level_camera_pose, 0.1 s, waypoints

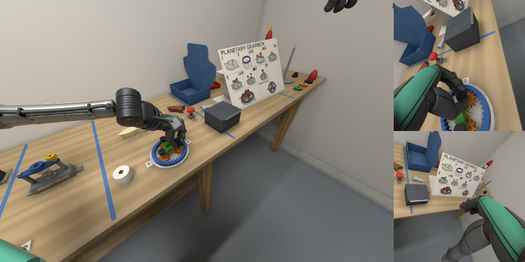R 239 -2 265, 0 100 1, 9 -1 100, 96, tips 15 -12 123, 21 106 124, 4 106 125, -13 107 122, -28 104 102. L -92 330 325, -1 100 0, -45 -1 -89, 16, tips 16 -32 124, 24 -63 125, 6 -63 124, -10 -41 57, -21 -41 52. Base. Camera 386, -4 66 75, 100 7 0
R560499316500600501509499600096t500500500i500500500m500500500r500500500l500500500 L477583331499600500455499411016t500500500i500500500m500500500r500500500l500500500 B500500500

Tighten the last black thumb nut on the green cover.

R560500316 L477583331499600500415499448001t501476491i498512496m500511495r500500499l500499499
